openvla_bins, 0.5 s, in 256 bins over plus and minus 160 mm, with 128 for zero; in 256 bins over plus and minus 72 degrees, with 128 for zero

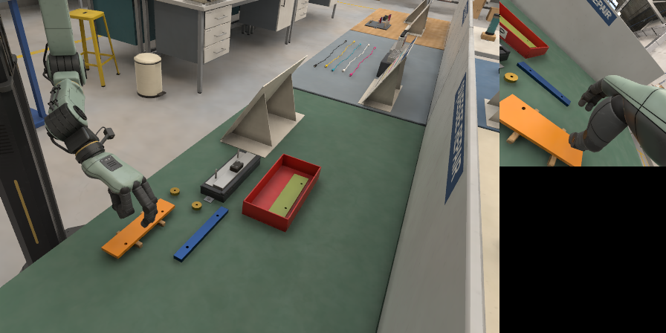R -277 117 858, 9 91 40, 89 11 -45, 61, tips 19 16 148, 31 96 150, 8 97 150, -13 48 79. Base. Camera 712, 10 -81 -57

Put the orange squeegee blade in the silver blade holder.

102 147 124 146 121 141 135 128 128 128 128 128 128 128 128 128 128 128 128 128 128 128
